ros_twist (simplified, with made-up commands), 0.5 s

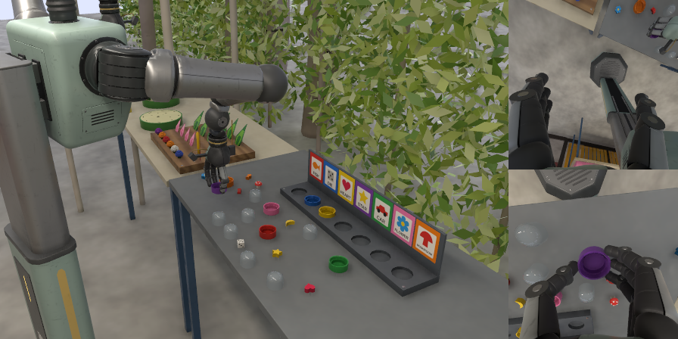R 445 -46 75, 1 5 -100, 30 95 5, 46, tips 0 -31 144, 23 25 146, 0 33 147, -23 26 146. L 300 263 460, -1 -1 -100, 1 -100 1, 126, tips 0 76 145, 23 -74 147, 0 -74 147, -23 -74 147. Base. Camera -397 -1148 780, 61 67 -43, 73 -68 -2

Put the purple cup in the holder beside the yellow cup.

right_twist: {linear: {x: 0.086, y: -0.219, z: 0.020}, angular: {x: 0.00, y: 0.00, z: 0.00}}
right_gripper: {position: 0.031}
right_thumb: {thumb_x: 0.000, thumb_y: 0.000, thumb_z: 0.000}
right_index: {index_x: 0.000, index_y: 0.000, index_z: 0.000}
right_middle: {middle_x: 0.000, middle_y: 0.000, middle_z: 0.000}
right_ring: {ring_x: 0.000, ring_y: 0.000, ring_z: 0.000}
left_twist: {linear: {x: -0.001, y: -0.001, z: 0.000}, angular: {x: 0.00, y: 0.00, z: 0.00}}
left_gripper: {position: 0.126}
left_thumb: {thumb_x: 0.000, thumb_y: 0.000, thumb_z: 0.000}
left_index: {index_x: 0.000, index_y: 0.000, index_z: 0.000}
left_middle: {middle_x: 0.000, middle_y: 0.000, middle_z: 0.000}
left_ring: {ring_x: 0.000, ring_y: 0.000, ring_z: 0.000}
cmd_vel: {linear: {x: 0.000, y: 0.000}, angular: {z: 0.000}}
